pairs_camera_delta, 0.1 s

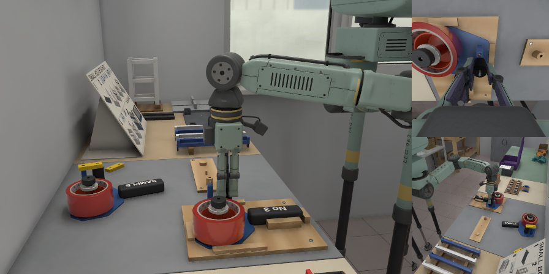R 43 104 787, 1 96 30, -12 -29 95, 25. Base. Camera 406, -1 -95 -30

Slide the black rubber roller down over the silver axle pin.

position x=+0 y=+0 z=+0 grip=+13 | base forward=+0 left=+0 turn_left=+0.0
